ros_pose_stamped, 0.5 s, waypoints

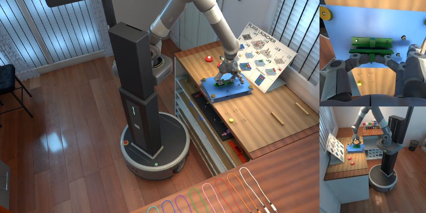R 300 -400 894, 3 -3 -100, 80 -60 4, 8, tips 0 -19 157, 30 105 172, 0 13 159, -30 99 175. Base. Camera -793 -794 1955, 49 44 -76, 62 -78 -5
pose: {position: {x: 0.3003, y: -0.4004, z: 0.8939}, orientation: {x: 0.896, y: 0.444, z: 0.008, w: 0.020}}
gripper: {position: 0.0085}
thumb: {thumb_x: 0.0000, thumb_y: -0.0190, thumb_z: 0.1570}
index: {index_x: 0.0303, index_y: 0.1053, index_z: 0.1721}
middle: {middle_x: 0.0000, middle_y: 0.0128, middle_z: 0.1595}
ring: {ring_x: -0.0303, ring_y: 0.0994, ring_z: 0.1749}
base: {forward: 0.0000, left: 0.0000, turn_left: 0.000}

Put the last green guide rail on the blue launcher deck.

pose: {position: {x: 0.3006, y: -0.4005, z: 0.8827}, orientation: {x: 0.894, y: 0.448, z: 0.020, w: 0.026}}
gripper: {position: 0.0000}
thumb: {thumb_x: 0.0000, thumb_y: -0.0127, thumb_z: 0.1541}
index: {index_x: 0.0303, index_y: 0.1074, index_z: 0.1708}
middle: {middle_x: 0.0000, middle_y: 0.0022, middle_z: 0.1542}
ring: {ring_x: -0.0303, ring_y: 0.0991, ring_z: 0.1750}
base: {forward: -0.0002, left: 0.0000, turn_left: 0.000}
